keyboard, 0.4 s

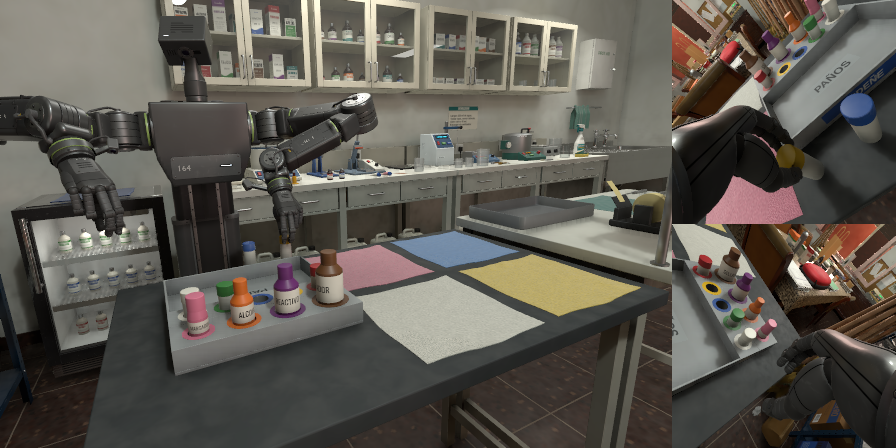R -388 137 606, 1 100 0, 77 0 -64, 41, tips 12 12 105, 20 66 105, 5 66 105, -9 34 56, -18 33 50. L -138 249 907, 0 100 0, -43 0 90, 23, tips 13 -21 104, 20 -56 105, 5 -56 105, -8 -34 48, -18 -35 43. Base. Camera 327, -1 23 97, 100 4 0

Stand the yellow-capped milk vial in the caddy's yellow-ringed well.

L> d1 r36 s2 x15 ring 0 -1 -1
